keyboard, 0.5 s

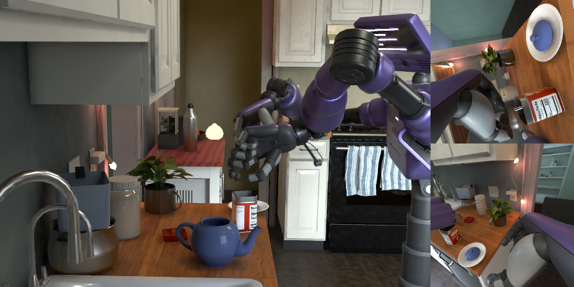R 165 414 2152, 12 79 -61, -98 0 -19, 62, tips 26 21 217, 26 143 220, 11 76 130, -17 70 116, -37 68 104. L 89 436 1735, -48 48 -73, 83 0 -55, 5, tips 29 -60 196, 32 -105 198, 10 -76 130, -17 -71 115, -38 -69 104. Camera 608, 0 18 98, 100 -1 0

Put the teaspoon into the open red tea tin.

R> x1 L> d41 r72 w47 z41 thumb -3 24 22 index -4 -23 22
